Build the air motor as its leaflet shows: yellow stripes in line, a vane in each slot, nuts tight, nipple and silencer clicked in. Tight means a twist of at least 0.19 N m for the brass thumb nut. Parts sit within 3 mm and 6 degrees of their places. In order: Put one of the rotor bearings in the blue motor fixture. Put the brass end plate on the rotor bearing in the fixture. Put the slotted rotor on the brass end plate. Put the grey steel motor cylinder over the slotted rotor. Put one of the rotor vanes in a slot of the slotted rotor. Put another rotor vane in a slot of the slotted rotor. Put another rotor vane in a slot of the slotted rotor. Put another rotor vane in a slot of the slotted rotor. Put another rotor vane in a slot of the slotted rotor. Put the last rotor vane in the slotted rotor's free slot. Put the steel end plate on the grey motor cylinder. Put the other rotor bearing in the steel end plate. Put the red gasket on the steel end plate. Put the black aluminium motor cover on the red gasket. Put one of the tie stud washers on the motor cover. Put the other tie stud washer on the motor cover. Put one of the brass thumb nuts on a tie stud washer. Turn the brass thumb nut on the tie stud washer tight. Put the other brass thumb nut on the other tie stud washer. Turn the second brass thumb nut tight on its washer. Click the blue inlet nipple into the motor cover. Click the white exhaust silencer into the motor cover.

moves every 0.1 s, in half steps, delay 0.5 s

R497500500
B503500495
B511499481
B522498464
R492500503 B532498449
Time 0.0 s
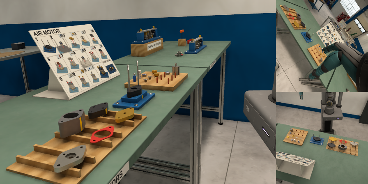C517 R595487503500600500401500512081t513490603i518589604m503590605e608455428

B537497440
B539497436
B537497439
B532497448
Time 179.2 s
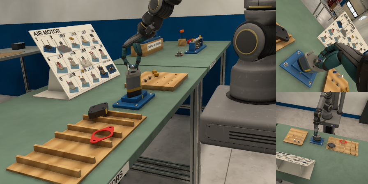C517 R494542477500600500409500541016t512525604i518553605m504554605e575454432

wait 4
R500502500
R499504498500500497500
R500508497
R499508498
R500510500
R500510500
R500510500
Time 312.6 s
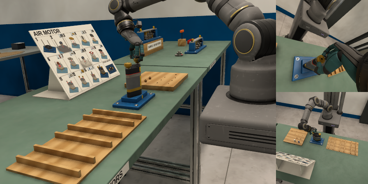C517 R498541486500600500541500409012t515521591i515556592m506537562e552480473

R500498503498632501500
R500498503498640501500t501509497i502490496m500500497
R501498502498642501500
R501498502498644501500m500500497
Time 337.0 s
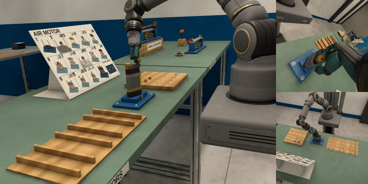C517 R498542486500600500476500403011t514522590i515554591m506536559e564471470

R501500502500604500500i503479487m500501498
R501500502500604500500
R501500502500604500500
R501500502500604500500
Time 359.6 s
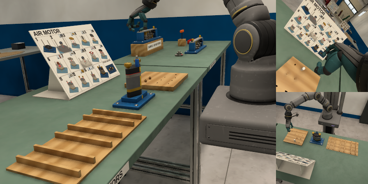C517 R499517542499600497409501542014t514521590i514558591m505537562e563469466

hold
hold
hold
R500530500t500499500i500501500
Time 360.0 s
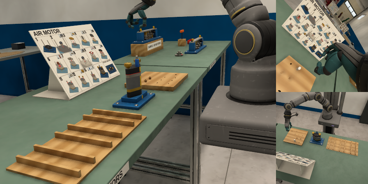C517 R499515543500600500409500541014t514521590i514558591m505537562e561469466

R498566501
R498612501
R498644504
R500662503
R498662501
R500638500
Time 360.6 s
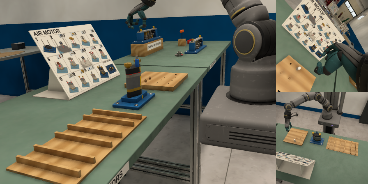C517 R499521543500600500409500541015t514520590i514559592m505537562e561469466

R499608498
R502566499
hold
R500512500
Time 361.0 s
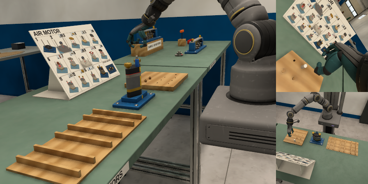C517 R498546543500600500409500541015t514520590i514559592m505537562e560473470

hold
hold
hold
hold
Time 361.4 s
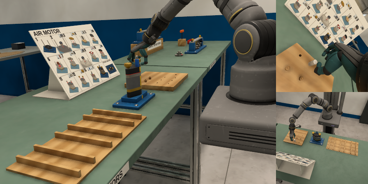C517 R499557543500600500409500541015t514520590i514559592m505537562e560477474

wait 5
R502498499
hold
hold
hold
R499512498
R499524498500502500500
R499532498
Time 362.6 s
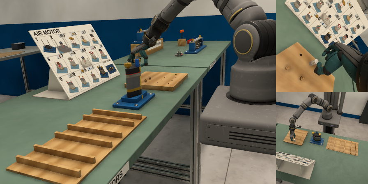C517 R499557543500600500409500541015t514520590i514559592m505537562e560477474

R500530500
R500522500
hold
hold
hold
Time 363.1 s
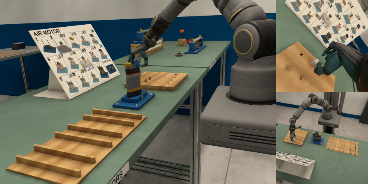C517 R499560543500600500409500541015t514520590i514559592m505537562e560478475

hold
Rt500505500i500495500
hold
Ri500495500
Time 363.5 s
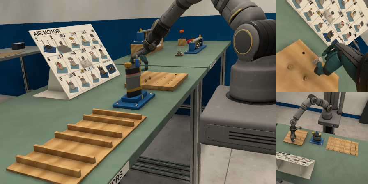C517 R499563543500600500409500542015t514520590i514559592m505537562e560479476

Ri501495500
Ri501495500
Rt501502500i501495500
Rt500503500i500495500
Rt500499499i500499499
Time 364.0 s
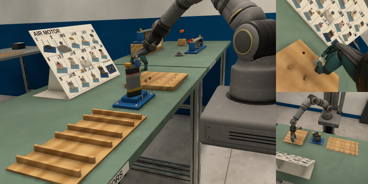C517 R499563543500600500409500542009t514524590i515554592m505537562e560479476

Rt500502499i500497498m500500499
Rm500500497
Rt501504499i501497499
Ri501496499m500500497
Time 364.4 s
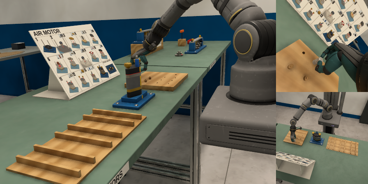C517 R499563543500600500409500542005t514526591i515550592m505537562e560479476

Rm500500497
Rt500503499i500497499
R500500500t500502499m500500498
hold
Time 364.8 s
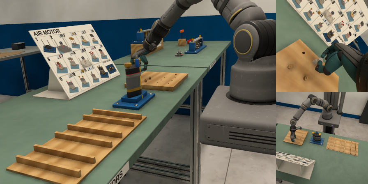C517 R499563543500600500409500542005t515525590i515550592m505537560e560479476

R500494500
R499470498498498501500
R498440491498494501500
R494408462500482500500
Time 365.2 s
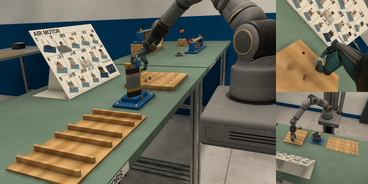C517 R499563543500600500409500542005t515525590i515549592m505537557e560479476

R489388428500468500500
R485378399500454500500
R484378382500444500500t500503499
R481380374499440498500i501496498
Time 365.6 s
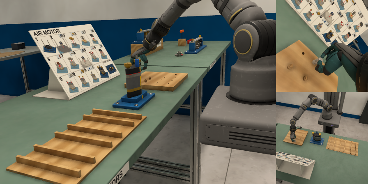C517 R499557542500600500408500540005t515525590i515549592m505537556e560477475

R482382369499438498500t500504499m500500499
R480390363499434498500t500504498
R478404354499430498500t500505498i501495498m500500498
R475432344499424498500
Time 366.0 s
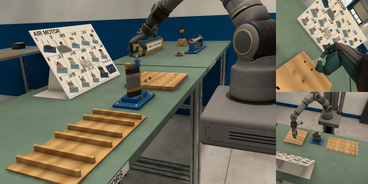C517 R497541529499600500402499521005t515525590i515549592m505537556e564468465

R476464338497422500500t501506498m500501498
R478508354497430500500
R483544380497442500500
R490568423497462500500
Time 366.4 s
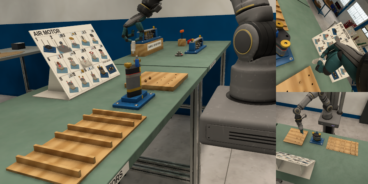C517 R493521505500600501402500481005t514525591i516549592m505537555e567461455

R496572461
R499554486t500504498i500496498
R499530496500498500500t500503498i500497498m500499501
Rm500499502
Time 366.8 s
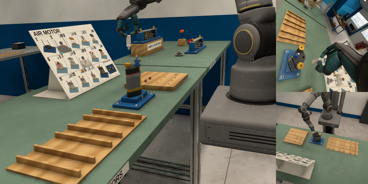C517 R490522482500600501416500446005t514526591i516549592m505538553e568459448

Rm500499503
hold
hold
hold
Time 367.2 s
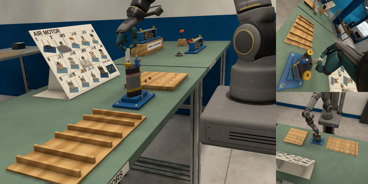C517 R490530479500600500419500442005t514525591i515549592m505538554e567459450

hold
hold
R498502501503500498500
R500502500506500495500
R500504500509500496500
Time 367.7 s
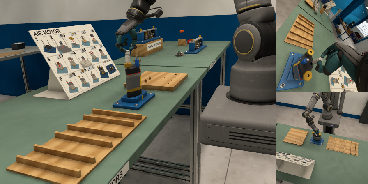C517 R490531479500600500419500442005t514525591i515549592m505537556e567459450

R501504502508500497500
R501504502505500496500
R500504500503500498500
R500504500
R500506500
R498508501
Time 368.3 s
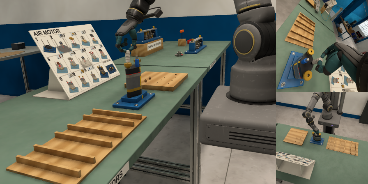C517 R490531479502600503419503442005t514525591i515549592m505537556e567459449

R498508501
R498506501
R501504502
hold
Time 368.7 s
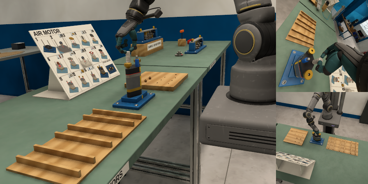C517 R490532479503600505419506442005t514525591i515549592m505537556e566459449

hold
hold
R498502501t501504499i501495498m500500501
R498506501t500506498i501493497m500500499
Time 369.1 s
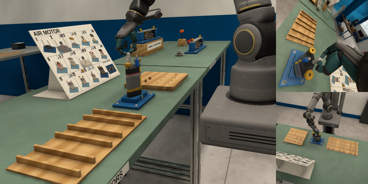C517 R490533479503600505419506442005t514525591i515549592m505537556e566459449

R500510500t501507497m500501498
R500512500m500500498
R500514500m500500498
R500516500
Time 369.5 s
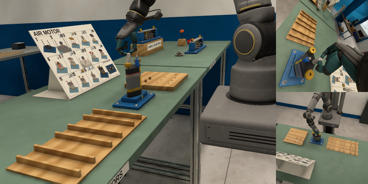C517 R490534479503600505419506442005t514525591i515549592m505537556e566459449

R500518500t501509497i502492496m500501498
R498520501t501510496i502490495
R498520501t501511496i502489494
R500520500t501512495i502488493
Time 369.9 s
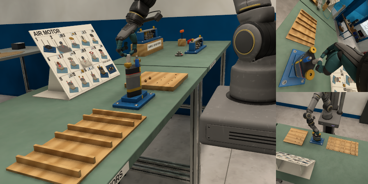C517 R490535479503600506419506442005t514525591i515549592m505537555e566459450

R498520501t502513495i503486493
Rt502514495i503486493
hold
hold
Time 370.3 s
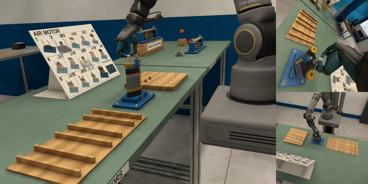C517 R490536479503600506419505442005t514526590i515550592m505538553e566459450

R498516501
R498510501
R498504501
R498500501
R498496501
R498494501
R498494501
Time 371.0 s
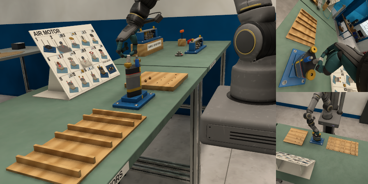C517 R490536479503600506419505442005t514526589i515550592m505538553e566459450

R498494501t502513494i503488492
Rt502514492i503487491
Ri503486491
hold
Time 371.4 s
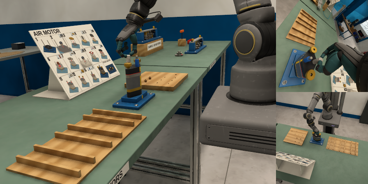C517 R490535479503600505419506442005t514526591i515549593m505538553e566459450

Rt501515492
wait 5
R500494500t500508496i501493496
Rt500500499i500499500
R500492500t500499500i500501500
R501488502t500498500i500502500
R501470502t500497500i500503500
R501446502t499493501i499509499m500499504
R500428500t499494499i499509499m500498506
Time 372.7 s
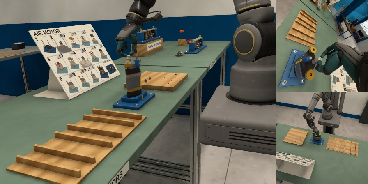C517 R490535479503600505419506442005t515526591i515549593m505538553e566459450

R500428500t500497499m500499507
R500448500t500500499m500500505
Rm500500504
hold
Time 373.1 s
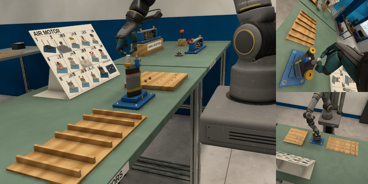C517 R490530479503600505419506442010t515522591i515552593m505538553e567459448

R500496503i500499500
hold
hold
hold
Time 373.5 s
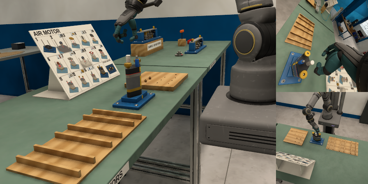C517 R490521479503600506419506442016t514520590i514559592m505536560e568458446

hold
hold
hold
hold
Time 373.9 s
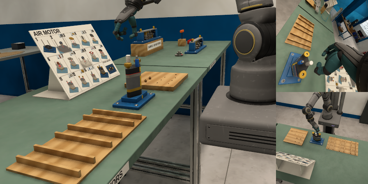C517 R490521479503600505419506442015t514520591i514559592m505536562e568458446

hold
hold
hold
hold
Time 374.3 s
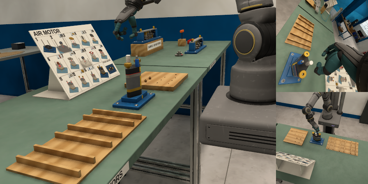C517 R490521479503600505419506442015t514520591i514558592m505536562e568458446

hold
hold
hold
hold
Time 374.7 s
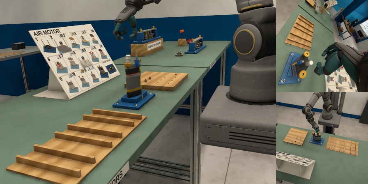C517 R490521479503600505419506442015t514520591i514558592m505536562e568458446

done
